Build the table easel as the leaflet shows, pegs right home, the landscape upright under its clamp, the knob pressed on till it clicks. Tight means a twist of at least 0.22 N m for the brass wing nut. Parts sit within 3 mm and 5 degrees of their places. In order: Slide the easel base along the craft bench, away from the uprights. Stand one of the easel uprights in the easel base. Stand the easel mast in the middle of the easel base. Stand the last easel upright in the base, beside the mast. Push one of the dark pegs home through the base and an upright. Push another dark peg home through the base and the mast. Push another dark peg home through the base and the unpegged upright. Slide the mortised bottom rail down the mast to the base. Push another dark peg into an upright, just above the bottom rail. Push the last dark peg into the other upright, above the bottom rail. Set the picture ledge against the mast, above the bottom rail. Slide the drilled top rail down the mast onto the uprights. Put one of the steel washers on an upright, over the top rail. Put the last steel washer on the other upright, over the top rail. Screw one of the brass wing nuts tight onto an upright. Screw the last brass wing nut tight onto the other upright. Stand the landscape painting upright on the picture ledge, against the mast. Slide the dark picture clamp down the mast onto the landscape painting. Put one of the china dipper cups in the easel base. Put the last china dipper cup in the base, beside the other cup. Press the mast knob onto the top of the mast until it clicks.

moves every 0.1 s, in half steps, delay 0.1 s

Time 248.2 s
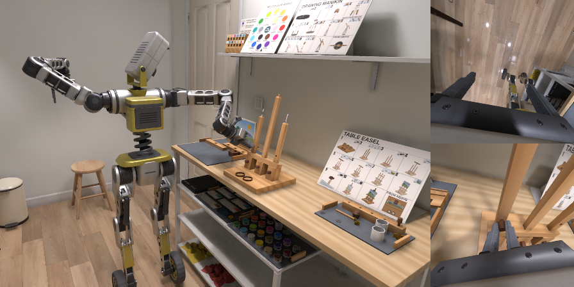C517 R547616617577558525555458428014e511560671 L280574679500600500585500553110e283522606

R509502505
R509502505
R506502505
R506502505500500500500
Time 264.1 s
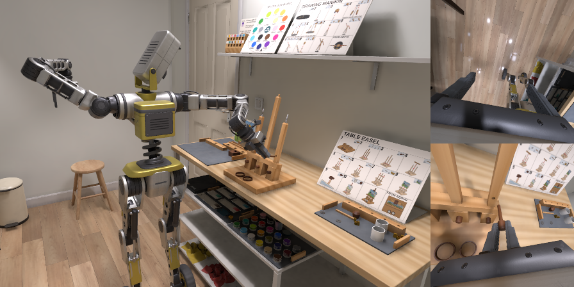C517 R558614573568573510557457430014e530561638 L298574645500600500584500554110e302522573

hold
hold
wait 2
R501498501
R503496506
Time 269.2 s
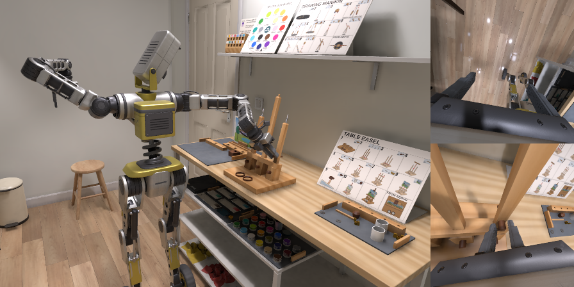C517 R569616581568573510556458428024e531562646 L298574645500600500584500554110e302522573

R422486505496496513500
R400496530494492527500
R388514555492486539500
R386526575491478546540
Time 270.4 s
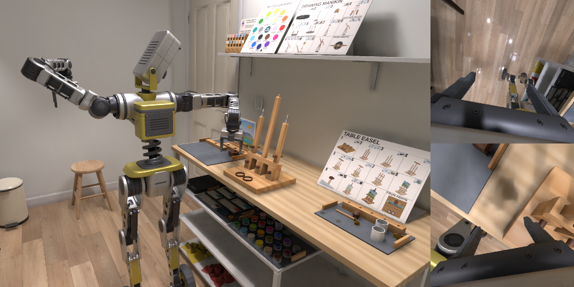C517 R518628631491597524599511490089e516564692 L298574645500600500584500554110e302522573

R522524633535450513500
R539522627539456508500e475498531
R553518623541464505500
R565516619543470501500
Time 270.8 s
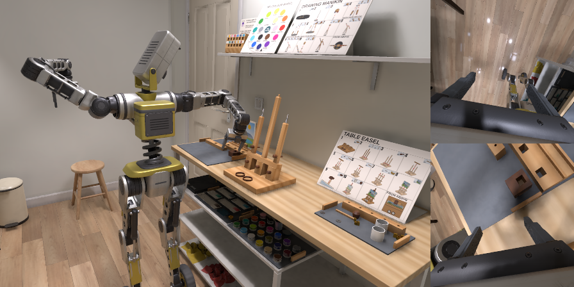C517 R524633660471587541594517530089e509563699 L298574645500600500584500554110e302522573

R573514613544476499500
R575514598540484498500
R572512582535490497500
R562514562525494496500
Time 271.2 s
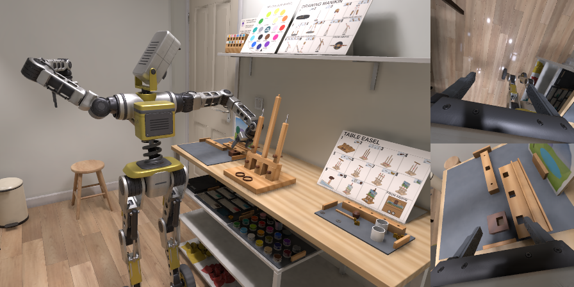C517 R539636683463571559587505549089e514564693 L298574645500600500584500554110e303522573

R549516542513500498500
R532514524
hold
R504502501
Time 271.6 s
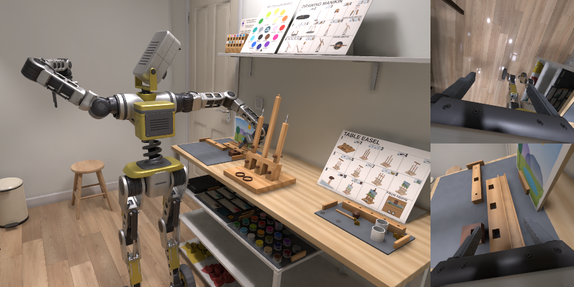C517 R548639691462566565586500550089e517565689 L298574645500600500584500554110e302522573

hold
hold
hold
R498504496499498499500
R497510494
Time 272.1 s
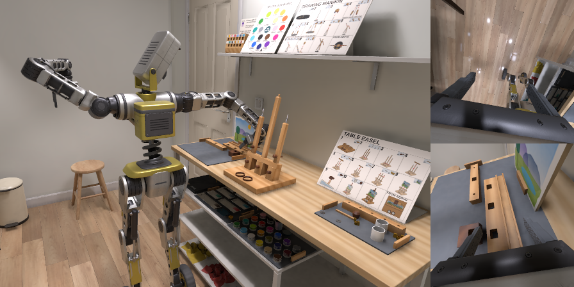C517 R548639691463567564586500550089e517565689 L298574645500600500584500554110e303522573

R498520496
R500530500
R500534500
R500536500
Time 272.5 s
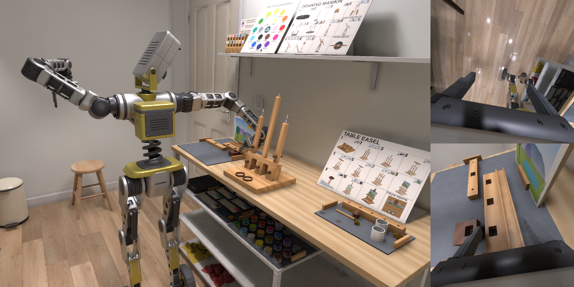C517 R548645691462567564586500551089e519566686 L298574645500600500584500554110e303522573

R500528500
R500516500
R501506499
hold
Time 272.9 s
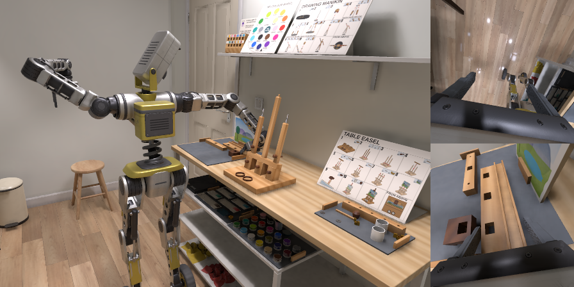C517 R548649690462567564586500551089e520567684 L298574645500600500584500554110e303522573

R500502500
R500500500500500500460
R499500501500500500460
R500502503500500500490
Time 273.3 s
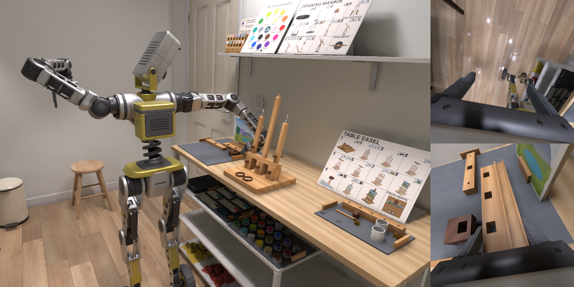C517 R548649690462567564586500551078e520567684 L298574645500600500584500554110e303522573

R501500501500500500490
R500500500500500500490
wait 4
R500484500
R499464501
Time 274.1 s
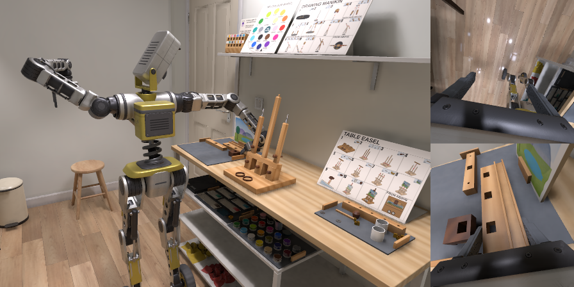C517 R548648690462567564586500551078e520567685 L298574645500600500584500554110e303522573

R490440508500496497500
R482428511500490494500
R468432517495472487500
R456444522491454481500
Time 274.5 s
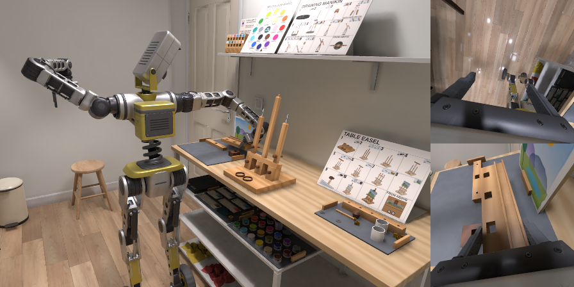C517 R544635692461572558580497559078e512563696 L298574645500600500584500554110e303522573

R449448521489446476500e430476566
R450448514490446478500e432466554
R455446505491446481500e441450538
R460444499491444483500e447438525
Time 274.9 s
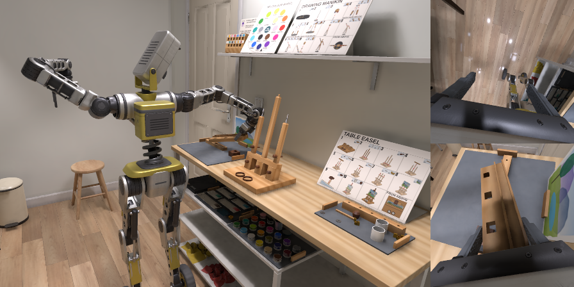C517 R533623696456584532548492587078e496555709 L298574645500600500584500554110e302522573

R464442492492444485500e446434518
R468442485491444486500e447454517
R472442480491444489500e447462514
R479442476491446492500e452462508
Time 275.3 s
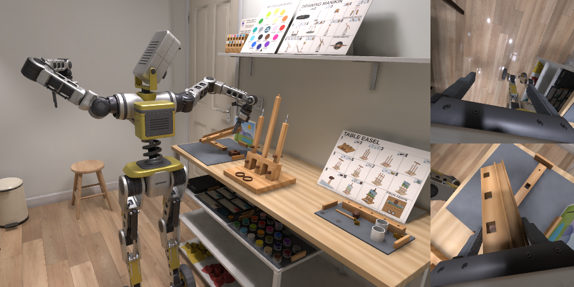C517 R526611693458591506505496600078e483544713 L298574645500600500584500554110e302522573

R483442471491448495500e458468505
R487444467491450495500
R488444465491452498500
R491446462490454499500
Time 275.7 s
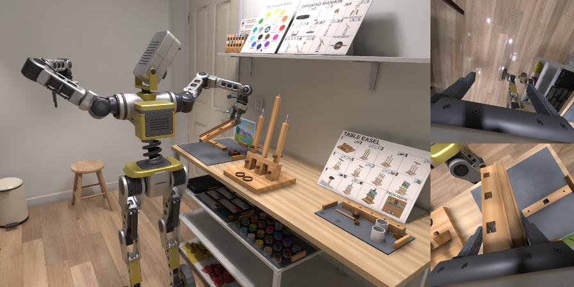C517 R523599686465592485466503594078e474539715 L298574645500600500584500554110e302522573

R495446461490456499500
R499446459492456500500
R501448457492458503500
R502448456490458502500
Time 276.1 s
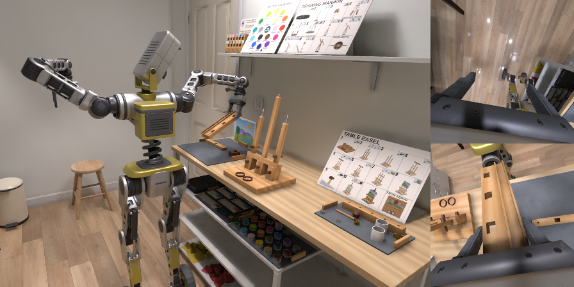C517 R523587677473591468437509577078e468535714 L298574645500600500584500554110e302522573

R503448455489460503500e484492499
R505448453490460505500
R509450451489462506500
R509450451489462506500
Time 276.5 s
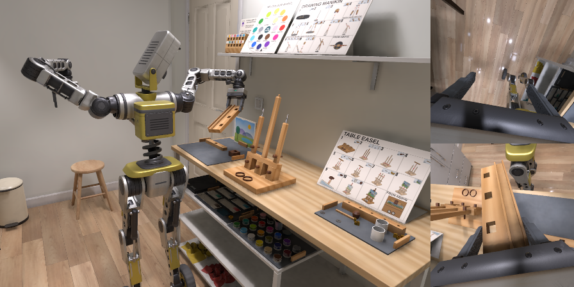C517 R524576666484588455416512553078e464532714 L298574645500600500584500554110e302522573

R510450450489462506500e497498500
R512450448488464508500e507516507
R516450447488464508500e516524509
R517448445488464508500e522522506
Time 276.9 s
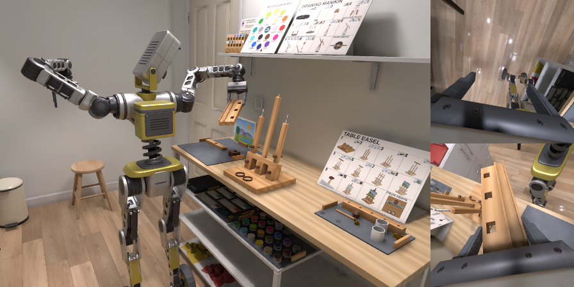C517 R527565655494584445404510526078e465533714 L298574645500600500584500554110e302522573

R517448443486464509500e526518504
R518450441485464511500e530518503
R521450441485464511500e532508497
R523450439485466511500
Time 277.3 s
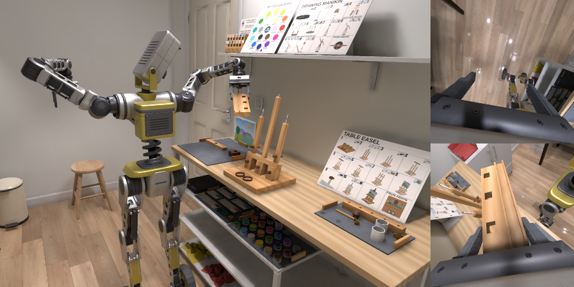C517 R531555642505578438400504497078e471536714 L298574645500600500584500554110e302522573

R524450438484466512500
R525450436484464512500
R529450435482464514500
R532452438481464515500
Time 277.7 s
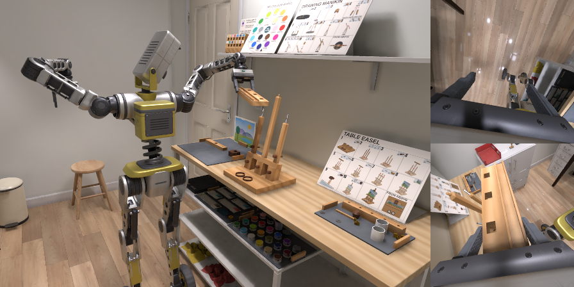C517 R537544628516572433405493470078e475527708 L298574645500600500584500554110e302522573

R533458443481466512500
R533464452482468511500
R531476466486476509500
R526488480489486506500
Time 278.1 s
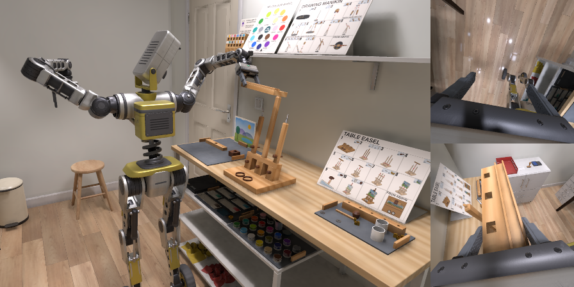C517 R544537617525567430415480451078e478519702 L298574645500600500584500554110e302522573

R515494492493494502500
hold
hold
hold
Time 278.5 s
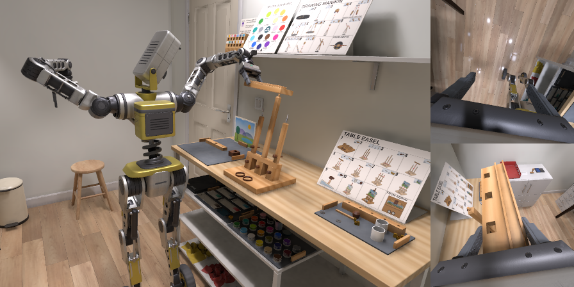C517 R546537616526566429417478449078e479518701 L298574645500600500584500554110e302522573

hold
R521500516496498496500
R541502529493498496500
R548504533
R548508530
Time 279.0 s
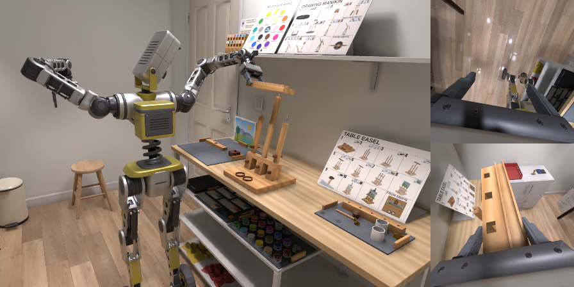C517 R552537621527564428417477449078e482521702 L298574645500600500584500554110e302522573

R541508524
R532508518
R520506513
R510508507
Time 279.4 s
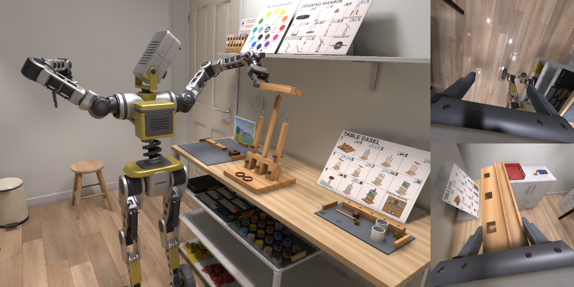C517 R560539625527564428417477449078e486524702 L298574645500600500584500554110e302522573

R501512501
R496516499
R494518497
R494520497
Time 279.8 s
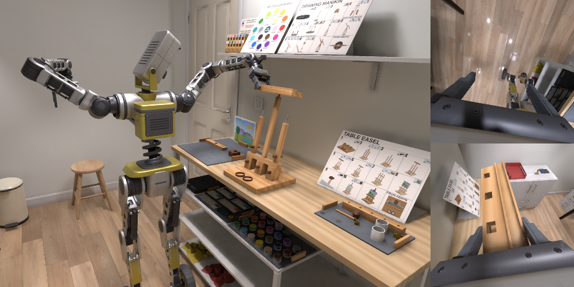C517 R560543626527564428417478449078e486525703 L298574645500600500584500554110e302522573

R494522497
R493526496
R491540495
R490554493499500499500e492508509
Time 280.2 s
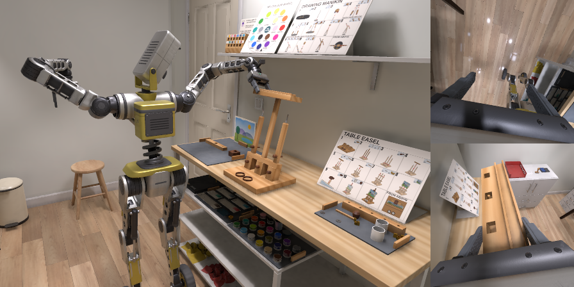C517 R559549625527564428417478449078e485527705 L298574645500600500584500554110e302522573

R488564492
R485568492
R487564494
R488556495
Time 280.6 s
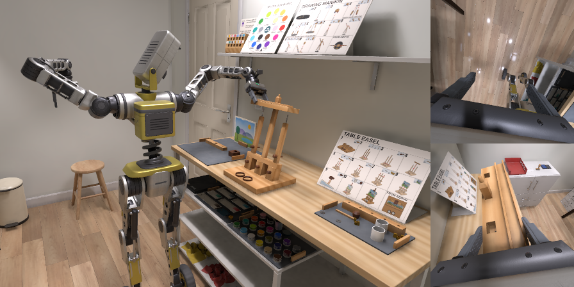C517 R556564623528563428417478449078e484530707 L298574645500600500584500554110e302522573

R491544495
R493532496
R494524497
R494522497
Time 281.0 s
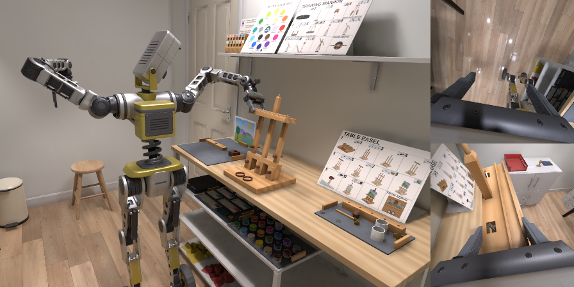C517 R554573622528564428417478449078e484531708 L298574645500600500584500554110e302522573

R493532496
R491544495
R490558493
R487568494
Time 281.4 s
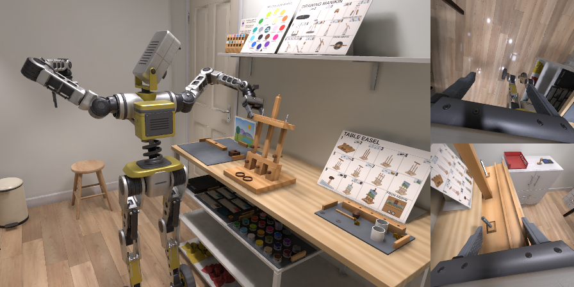C517 R553582621528563428417478449078e485533708 L298574645500600500584500554110e302522573

R485574492
R485576492
R485574492
R485572492
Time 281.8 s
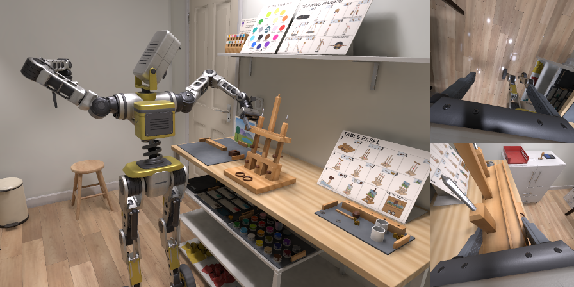C517 R550598619528563428417478449078e489537708 L298574645500600500584500554110e302522573

R488558495
R493540496
R496524499
R497516500
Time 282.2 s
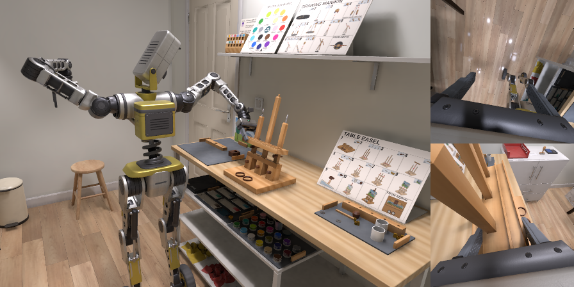C517 R547610618528563428417478449078e493540707 L298574645500600500584500554110e302522573

hold
R499502501
hold
hold
R500500500
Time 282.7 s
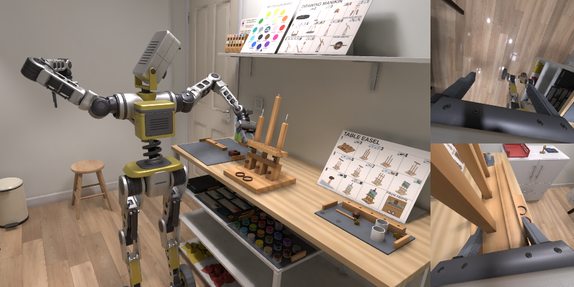C517 R547611617528563428417478449078e493541707 L298574645500600500584500554110e302522573

hold
R500500500499500499500
hold
R500500500500500500510
hold
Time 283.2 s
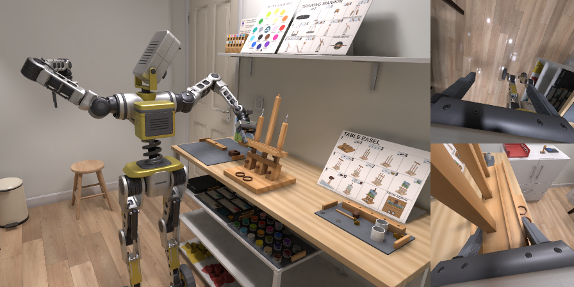C517 R547611617528563428417478449083e494540707 L298574645500600500584500554110e302522573

hold
hold
R499496504
R492486517
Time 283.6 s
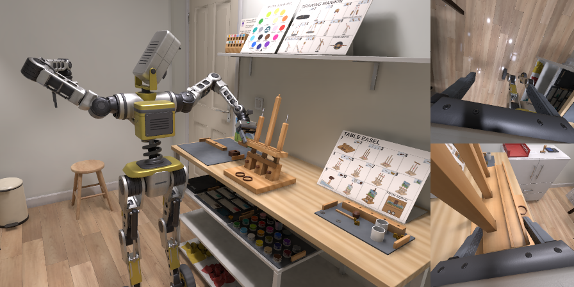C517 R547611618528563428417478449088e493540707 L298574645500600500584500554110e302522573

R486474533
R480460549501500501500
R476458556504506501500
R470474559513522501500
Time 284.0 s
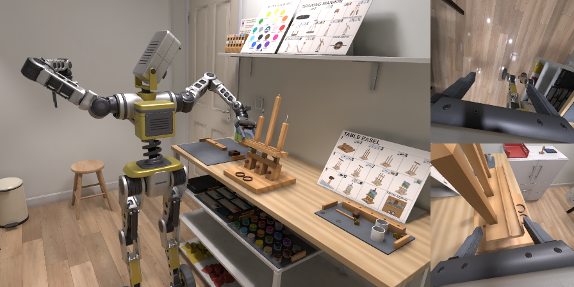C517 R544604626528564428417478449088e480540713 L298574645500600500584500554110e302522573

R464500557521542500460
R462526554525558499500
R456546554528570499500
R450550558526576502500
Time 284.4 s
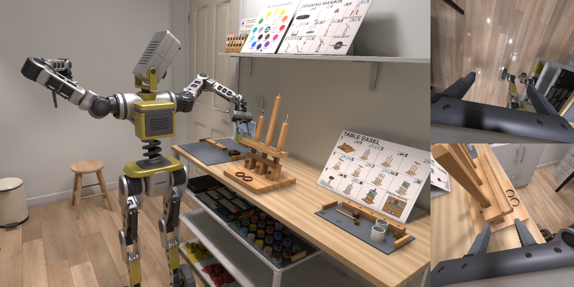C517 R536606638505575434404485477048e478544715 L298574645500600500584500554110e302522573

R446548562521578503500e532508491
R445542566514580505500
R445538572512580508500
R448534575508580510500
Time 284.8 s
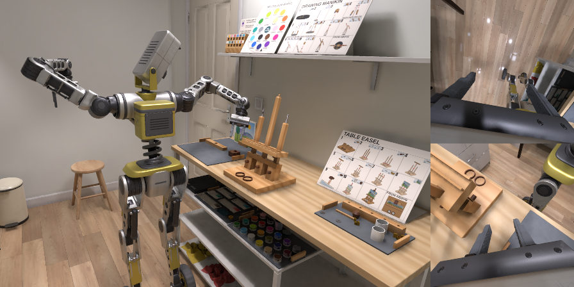C517 R524615652469582452407483532048e484546714 L298574645500600500584500554110e302521573

R451530577503580511500
R456528581501580514500
R459524584498578517500
R463522585495578517500
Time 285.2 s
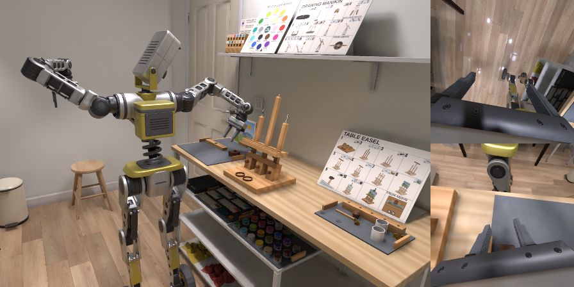C517 R514622669441579481442476578048e489548712 L298574645500600500584500554110e302521573

R469522585494578519500
R476522586495578520500
R484522586492578520500
R491524584492578520500
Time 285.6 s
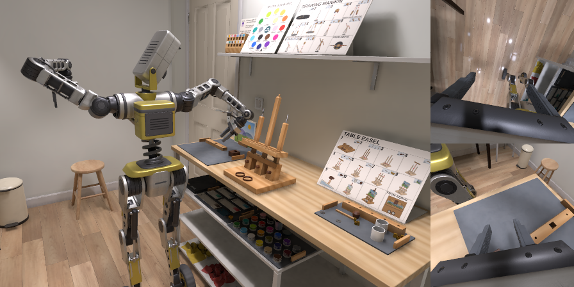C517 R507626688429569515498476597048e494549709 L298574645500600500584500554110e302521573

R498526582492578520500
R505530578492578520500
R511532572491574519500
R513534560490568517500
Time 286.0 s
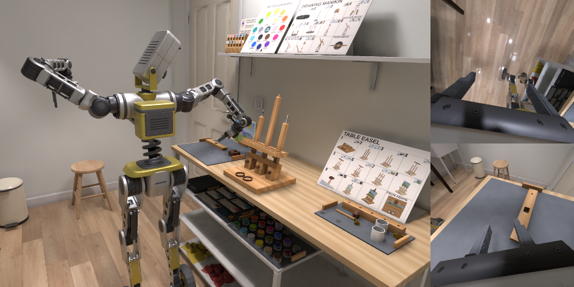C517 R507632706439561550555487583048e498549707 L298574645500600500584500554110e302521573

R514534547489558515500
R510530533492544512500
R507524520496530507500
R503514508
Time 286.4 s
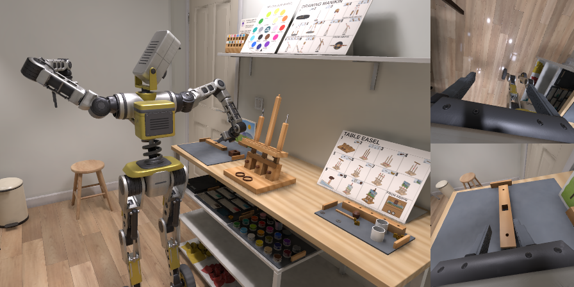C517 R509639715455559567583499555048e500549705 L298574645500600500584500554110e302521573

hold
hold
R501514499
R501530499
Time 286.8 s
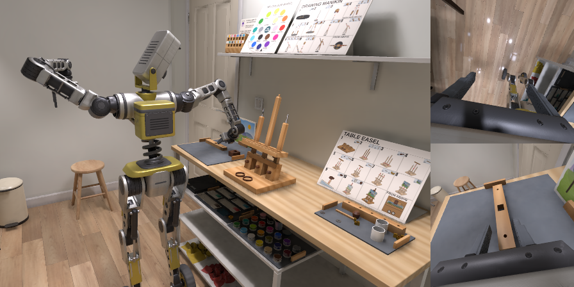C517 R510641716457559569585500553048e501550704 L298574645500600500584500554110e302521573

R503536500
R500532500
R500524500
R500516500
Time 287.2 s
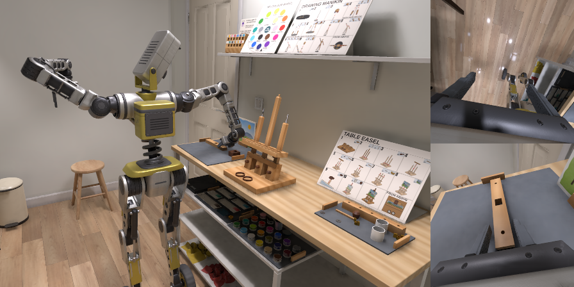C517 R510648716457559569585500553048e505554702 L298574645500600500584500554110e302521573

hold
hold
R500500500500500500460
R500500500500500500460
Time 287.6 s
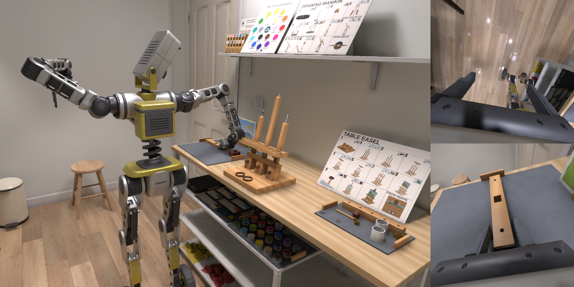C517 R510649716457559569585500553048e506554701 L298574645500600500584500554110e302521573

R500500500500500500464
hold
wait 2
R500482500
R500462500
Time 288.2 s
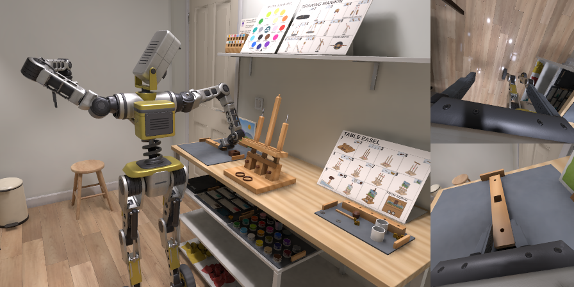C517 R510649716457559569585500553036e505553702 L298574645500600500584500554110e302521573

R493436505
R486416509
R471400523
R456394536500500503500
